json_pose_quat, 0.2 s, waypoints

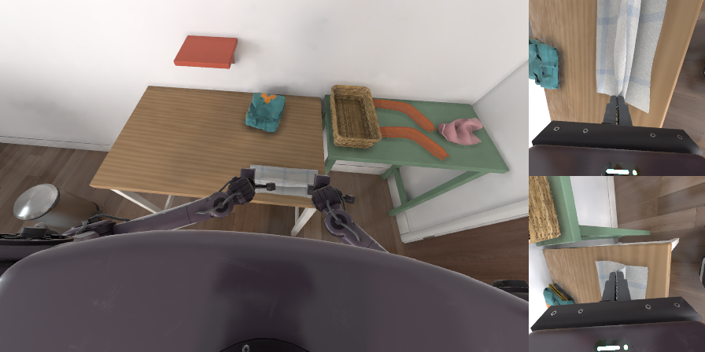R 451 -170 50, 59 -8 -81, -81 0 -59, 2. L 453 96 48, 59 0 -81, -81 0 -59, 2. Base. Camera 118 6 728, 46 5 -88, 10 -99 0
{"right": {"position": [0.451, -0.170, 0.050], "rotation": [0.191, -0.662, 0.681, -0.247], "gripper": 0.002}, "left": {"position": [0.453, 0.096, 0.048], "rotation": [0.219, -0.671, 0.673, -0.219], "gripper": 0.002}, "base": [0.000, 0.000, 0.000]}

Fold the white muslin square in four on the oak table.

{"right": {"position": [0.445, -0.170, 0.039], "rotation": [0.214, -0.655, 0.675, -0.264], "gripper": 0.000}, "left": {"position": [0.446, 0.097, 0.037], "rotation": [0.237, -0.666, 0.666, -0.239], "gripper": 0.005}}
